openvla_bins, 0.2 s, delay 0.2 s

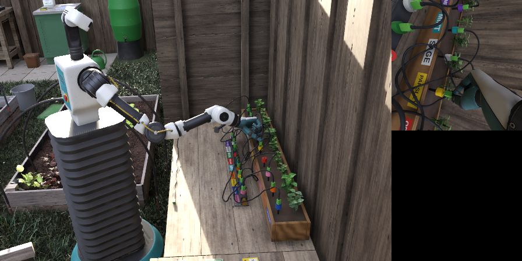R 301 38 1831, 67 73 -11, 57 -42 70, 0, tips 13 40 125, 16 56 126, 6 44 66, -10 41 58, -21 40 53. Base. Camera 1066, -6 -88 -47

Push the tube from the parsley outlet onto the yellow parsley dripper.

127 136 130 128 128 128 0 128 128 128 128 128 128 128 129 127 128 128 128 128 128 128 128 128 128
